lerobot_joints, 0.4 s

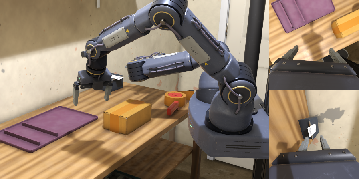R joints 15 101 -103 98 -7 -74 4, 445 -667 126, 75 -52 -41, 32 -26 91, 40. L joints 0 42 21 90 -27 44 -28, 544 50 212, 17 -30 -94, -87 -50 0, 110. Torso joints 585. Base. Camera 339 1385 691, 3 -95 -31, -100 -4 2
{"right_j1.pos": 14.6, "right_j2.pos": 101.3, "right_j3.pos": -102.8, "right_j4.pos": 98.3, "right_j5.pos": -7.0, "right_j6.pos": -74.4, "right_j7.pos": 3.6, "right_grip.pos": 36, "left_j1.pos": 0.2, "left_j2.pos": 42.4, "left_j3.pos": 20.7, "left_j4.pos": 90.0, "left_j5.pos": -27.3, "left_j6.pos": 43.6, "left_j7.pos": -28.3, "left_grip.pos": 100, "t1.pos": 585.0, "forward.pos": 0.0, "left.pos": 0.0, "turn_left.pos": 0.0}

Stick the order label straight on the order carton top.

{"right_j1.pos": 16.6, "right_j2.pos": 101.6, "right_j3.pos": -103.7, "right_j4.pos": 95.7, "right_j5.pos": -7.3, "right_j6.pos": -75.3, "right_j7.pos": 1.8, "right_grip.pos": 36, "left_j1.pos": 0.2, "left_j2.pos": 42.5, "left_j3.pos": 20.6, "left_j4.pos": 90.0, "left_j5.pos": -27.3, "left_j6.pos": 43.6, "left_j7.pos": -28.3, "left_grip.pos": 100, "t1.pos": 585.1, "forward.pos": 0.0, "left.pos": 0.0, "turn_left.pos": 0.0}
